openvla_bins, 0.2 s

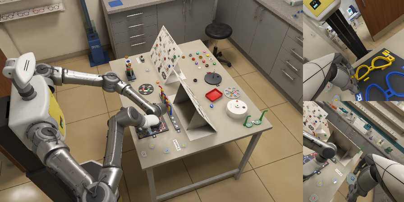R 1 152 1195, 6 67 74, 89 -38 27, 20, tips 15 25 123, 18 74 124, 7 48 73, -11 45 65. L -48 212 1532, 7 68 73, 94 -29 18, 0, tips 18 -40 122, 21 -63 123, 7 -49 68, -11 -47 60. Base. Camera 1298, -7 -67 -74

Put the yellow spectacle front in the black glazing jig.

128 128 128 128 128 128 12 128 128 128 128 128 128 128 128 128 128 128 128 128 130 130 128 130 129 0 128 128 128 128 128 128 128 128 128 128 128 128 128 128 128
